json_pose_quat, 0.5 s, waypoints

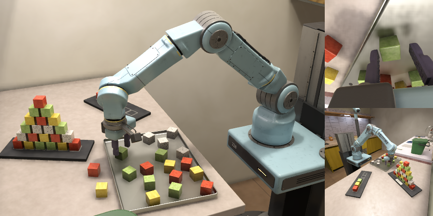R 652 21 919, 0 0 -100, -79 -61 0, 47. Base. Camera 865 959 1543, -32 -83 -45, -93 36 0
{"arm": {"position": [0.652, 0.021, 0.919], "rotation": [0.002, -0.896, 0.443, -0.001], "gripper": 0.047}, "base": [0.000, 0.000, 0.000]}

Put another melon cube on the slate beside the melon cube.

{"arm": {"position": [0.650, 0.020, 0.910], "rotation": [-0.001, -0.894, 0.448, -0.001], "gripper": 0.030}, "base": [0.000, -0.001, 0.000]}
